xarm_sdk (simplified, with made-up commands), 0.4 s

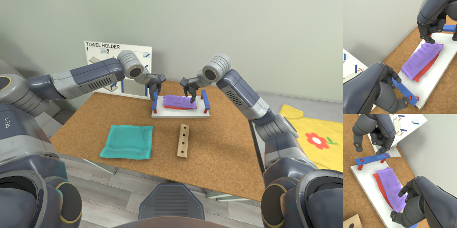R 539 -91 963, -5 -3 -100, 91 41 -6, 24, tips 15 20 125, 15 74 125, 6 43 74, -10 40 66, -21 39 60. L 557 81 963, -6 2 -100, -92 39 7, 24, tips 15 -20 125, 15 -74 125, 6 -44 74, -10 -41 66, -21 -39 60. Base. Head 0 52. Camera 110 0 1373, 62 0 -79, 0 -100 0
right.set_servo_cartesian([539.3, -90.8, 962.6, -176.8, 0.7, 114.2])
right.set_gripper_position(209)
right.move_thumb(15.3, 19.9, 124.5)
right.move_index(15.2, 73.8, 125.3)
right.move_middle(6.2, 43.4, 74.2)
right.move_ring(-9.6, 40.0, 66.4)
right.move_little(-21.2, 39.3, 60.0)
left.set_servo_cartesian([556.5, 81.1, 962.7, 176.2, -0.3, -113.0])
left.set_gripper_position(213)
left.move_thumb(15.2, -19.9, 124.6)
left.move_index(15.1, -74.0, 125.0)
left.move_middle(6.5, -43.9, 74.3)
left.move_ring(-9.7, -40.6, 66.4)
left.move_little(-21.5, -38.9, 59.8)
base.move(0.0, 0.0, 0.0)
head.move(0.1, 51.6)

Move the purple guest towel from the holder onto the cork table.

right.set_servo_cartesian([578.6, -132.8, 928.3, -180.8, 0.1, 110.6])
right.set_gripper_position(211)
right.move_thumb(15.5, 19.8, 124.5)
right.move_index(15.0, 73.9, 125.3)
right.move_middle(6.8, 43.4, 74.3)
right.move_ring(-9.6, 40.0, 66.5)
right.move_little(-21.0, 39.4, 60.0)
left.set_servo_cartesian([614.2, 31.2, 939.5, 180.2, 0.0, -112.8])
left.move_thumb(15.4, -19.8, 124.6)
left.move_index(15.1, -74.2, 125.1)
left.move_middle(6.5, -43.9, 74.9)
left.move_ring(-9.7, -40.6, 66.6)
left.move_little(-21.3, -38.9, 59.7)
base.move(0.1, 0.1, 0.0)
